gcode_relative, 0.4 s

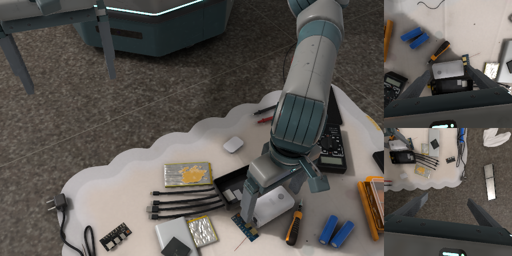R 668 93 298, 0 -1 -100, 50 -86 0, 128. L 672 481 40, 0 0 -100, 71 -71 0, 118. Camera 1084 409 737, -62 -15 -77, -24 97 0

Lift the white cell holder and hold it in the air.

T2 G91 G1 X0.0 Y-0.2 Z-2.5
